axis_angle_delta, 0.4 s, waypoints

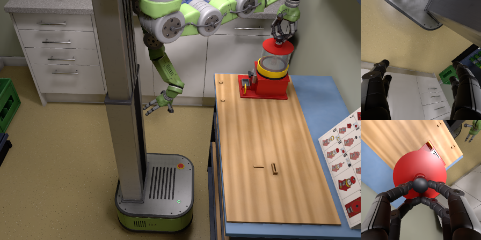R 585 187 1148, -4 -1 -100, -78 62 3, 24, tips 18 -20 146, 18 20 147, -18 6 142, -18 -6 142. L -2 258 611, -44 24 -87, -80 -55 25, 126, tips 18 74 147, 18 -74 147, -18 -74 147, -18 74 147. Base. Camera 176 -1183 1939, -2 71 -70, 100 4 1

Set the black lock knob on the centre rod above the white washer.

right position: 0.7 -1.5 -0.1; rotation: -0.01 -0.01 -1.00 51.7; gripper: 0.9; thumb: 0.0 1.4 -0.5; index: 0.0 -1.8 -0.7; middle: 0.0 -0.5 -0.2; ring: 0.0 0.5 -0.2
left position: 0.0 0.0 0.0; rotation: 1.00 -0.08 0.02 0.1
base: 0.0 0.0 0.0
